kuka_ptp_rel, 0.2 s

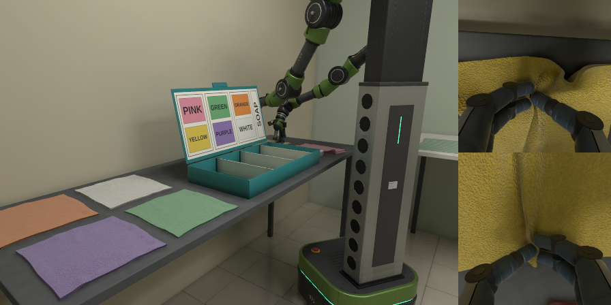R joints -40 42 25 42 -67 81, 492 207 17, 1 -1 -100, 53 -85 2, 0, tips 0 -6 141, 12 8 144, -12 9 144. L joints 14 26 52 39 -68 95, 638 301 17, 3 4 -100, 53 -85 -2, 0, tips 0 5 141, 12 -9 144, -12 -10 145. Torso joints 704. Base. Camera -1161 1046 399, 93 -29 -23, -30 -95 0

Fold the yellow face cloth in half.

R: PTP_REL {A1 0.01, A2 0.02, A3 -0.05, A4 0.01, A5 0.01, A6 -0.03}
R: SET_thumb({thumb_x 0.0, thumb_y 3.0, thumb_z -2.2})
R: SET_index({index_x 0.0, index_y -3.2, index_z -1.4})
R: SET_middle({middle_x 0.0, middle_y -2.8, middle_z -1.4})
L: SET_thumb({thumb_x 0.0, thumb_y -4.0, thumb_z -2.5})
L: SET_index({index_x 0.0, index_y 3.4, index_z -1.9})
L: SET_middle({middle_x 0.0, middle_y 4.3, middle_z -1.4})
